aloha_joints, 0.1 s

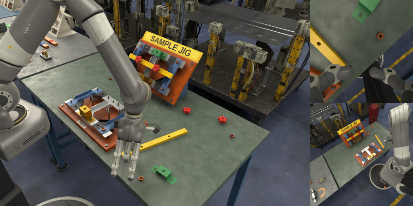R joints 20 38 -42 122 19 47 61, 267 -356 78, -14 6 -99, -91 -40 10, 30, tips 0 -28 158, 30 125 157, 0 26 160, -30 122 160. Torso joints 839. Base. Camera -243 -761 812, 69 40 -60, 50 -86 1
[0.358, 0.662, -0.736, 2.131, 0.336, 0.814, 1.059, 0.20, 0.000, -0.028, 0.158, 0.030, 0.125, 0.157, 0.000, 0.026, 0.160, -0.030, 0.122, 0.160, 0.839, 0.000, 0.000, 0.000]

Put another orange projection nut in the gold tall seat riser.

[0.508, 0.786, -0.704, 1.990, 0.356, 0.886, 1.028, 0.20, 0.000, -0.027, 0.158, 0.030, 0.125, 0.157, 0.000, 0.025, 0.160, -0.030, 0.126, 0.155, 0.839, 0.000, 0.000, 0.000]
